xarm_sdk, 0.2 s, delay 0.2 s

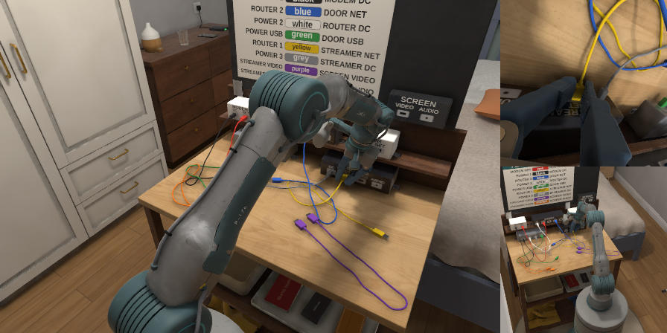R 691 -162 30, 15 26 -95, 13 95 28, 14. Base. Camera -169 -275 645, 74 37 -56, 41 -91 -5
arm.set_servo_cartesian([691.4, -162.3, 29.8, 163.7, 6.4, 170.5])
arm.set_gripper_position(133)
base.move(0.0, 0.0, 0.0)

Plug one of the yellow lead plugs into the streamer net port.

arm.set_servo_cartesian([691.5, -162.1, 28.9, 163.7, 6.5, 170.5])
arm.set_gripper_position(280)
base.move(0.2, 0.0, 0.0)
